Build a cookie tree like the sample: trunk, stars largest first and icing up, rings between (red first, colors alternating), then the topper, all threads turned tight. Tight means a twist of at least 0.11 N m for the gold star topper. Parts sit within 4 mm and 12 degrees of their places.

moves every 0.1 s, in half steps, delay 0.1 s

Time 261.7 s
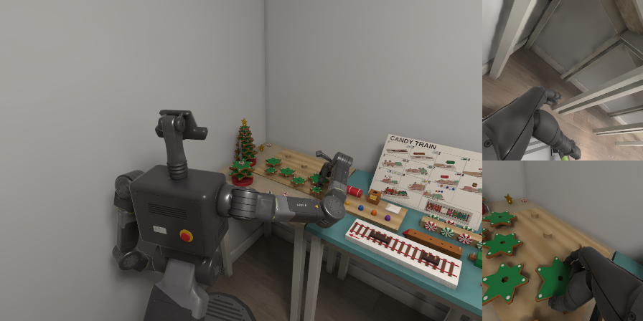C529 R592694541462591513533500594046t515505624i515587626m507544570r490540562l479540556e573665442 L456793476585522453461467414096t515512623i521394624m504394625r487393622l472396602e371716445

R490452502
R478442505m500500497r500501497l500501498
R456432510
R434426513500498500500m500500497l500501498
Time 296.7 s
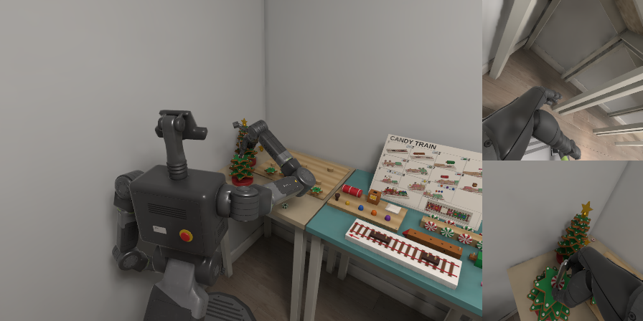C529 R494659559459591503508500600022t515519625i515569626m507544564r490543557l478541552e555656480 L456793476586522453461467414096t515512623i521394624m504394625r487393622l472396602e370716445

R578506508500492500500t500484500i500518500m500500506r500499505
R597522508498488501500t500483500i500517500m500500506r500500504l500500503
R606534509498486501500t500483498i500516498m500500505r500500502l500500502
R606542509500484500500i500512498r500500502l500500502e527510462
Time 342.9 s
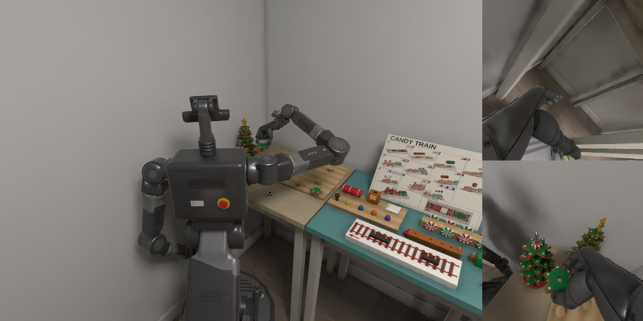C529 R519651564473591470425500567027t515516624i515572625m507544565r490540559l479540553e596637507 L466793516595522476485467407096t515512623i521394624m504394625r487393622l472396602e391716464

R421416480
R413432481498498501500
R407456481r499501499l500501499
R410482484
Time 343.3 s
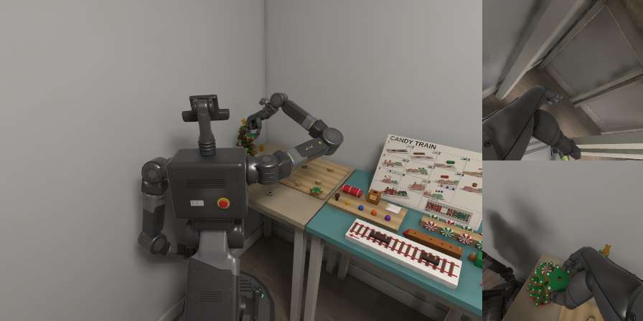C529 R504636560473591469425500566027t515516624i515572625m507545563r490541557l479541551e591630517 L467793516595522476485467407096t515512623i521394624m504394625r487393622l472396602e392715464

R434506489500500500500e478484529
R463518494r500502499
R486516497
hold
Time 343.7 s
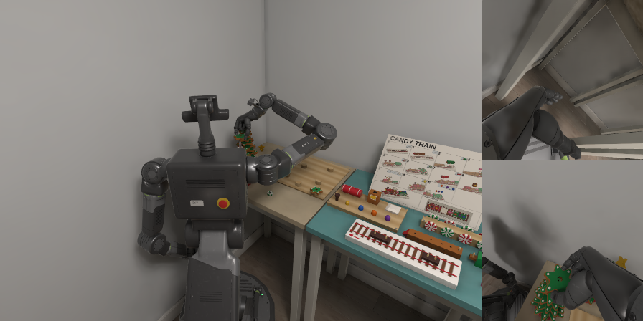C529 R493637558474591469425501566027t515516624i515572625m507545563r490543556l478542551e586627523 L466793516595522476485467407096t515512623i521394624m504394625r487393622l472396602e392716464

hold
hold
R495500504504500498500
R493502505506500498500
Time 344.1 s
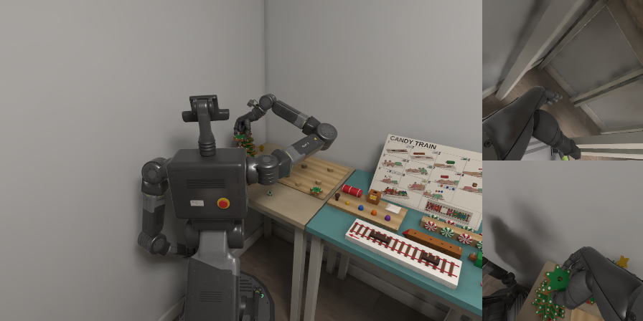C529 R493638558473591469425500566027t515516624i515572625m507545563r490543556l478542551e586627523 L466793516595522476485467407096t515512623i521394624m504394625r487393622l472396602e392716464

R493508505
R497514503
R499520503
R498522501
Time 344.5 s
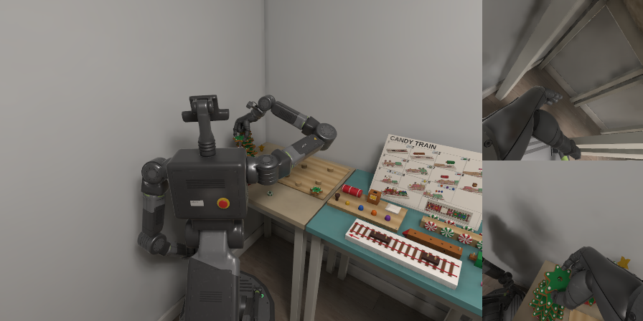C529 R492640559474592471425499566027t515516624i515572625m507545563r490543556l478542551e586627524 L466793516595522476485467407096t515512623i521394624m504394625r487393622l472396602e392716464

R498524501
R498526501
R498532501
R498536501
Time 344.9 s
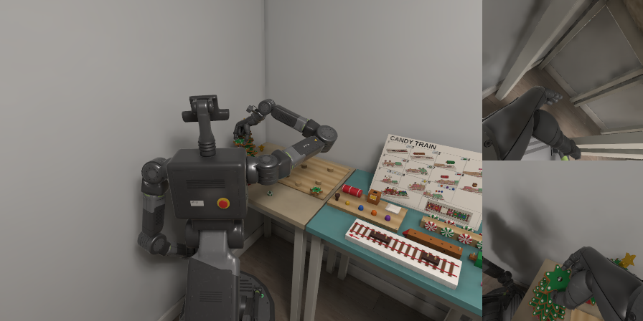C529 R492645559474592471425499566027t516516624i515572625m507545563r490543556l478542551e587629523 L466793516595522476485467407096t515512623i521394624m504394625r487393622l472396602e392716464

R499530503
R501520502t500522495
R498510501
hold
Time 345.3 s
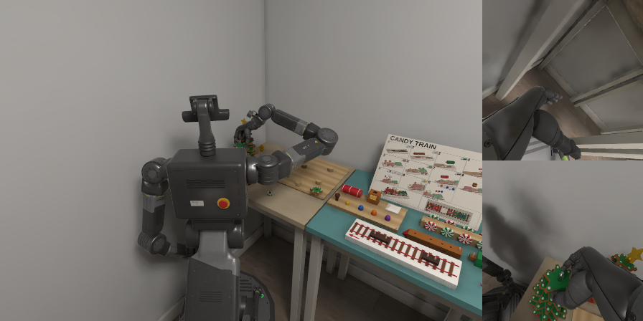C529 R492650559474592471425499566027t516516624i515572625m507545563r490543556l478542551e588632522 L466793516595522476485467407096t515512623i521394624m504394625r487393622l472396602e392716464

R499500503
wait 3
R499500503t501516497i502484496
Rt500506499i500494499
Rt500499500i500501500
R499496503t500499500i500501500
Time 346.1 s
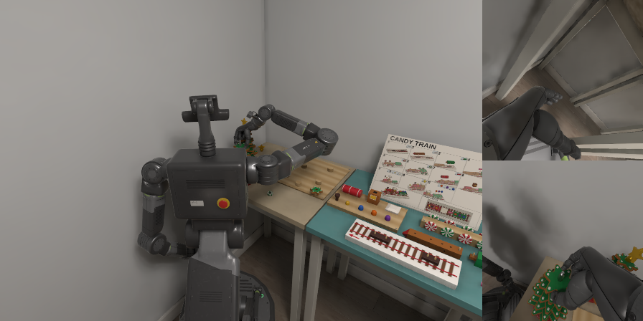C529 R492650559474592471425499566028t515515624i515572625m507545563r490543556l478542551e588632522 L466793516595522476485467407096t515512623i521394624m504394625r487393622l472396602e392716464

R499484503t499499500i500502500
R500470500t500498500i500502500
R499456494500498500500t500495500i500507500m500500502r500499501l500499501
R503448481502496499500t500490500i500513500m500499506r500499502l501497503
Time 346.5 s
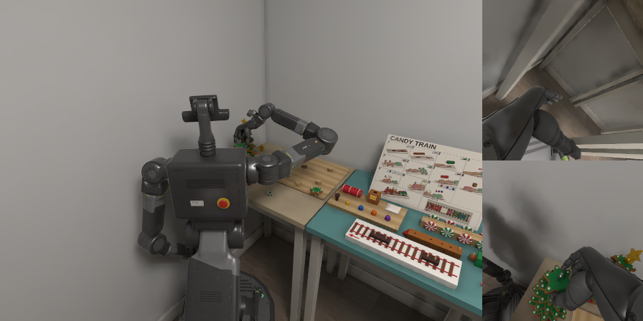C529 R492648559474592471425499566032t515513624i515575625m507545563r490543556l478542551e587631522 L466793516595522476485467407096t515512623i521394624m504394625r487393622l472396602e392716464

R511454454501486497500t500490500i500514500m500498507r500498506l500499504e507478486
R522468425503478497500t500495500m500499507r500499504l500499503e519486468
R535496409501472497500m499500505r500498506l500500505e532504449
R544522411500470500500r500499505
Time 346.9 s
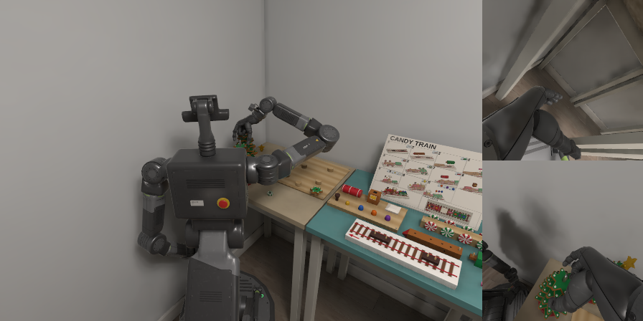C529 R495639549478593471419499558048t515503624i515590625m507543571r490541561l478540555e590628517 L466793516595522476485467407096t515512623i521394624m504394625r487393622l472396602e392716464

R556552423496470502500m500501502l501500504
R559570440496470502500r500500502
R559586455496474500500m500500501
R557594465496476500500
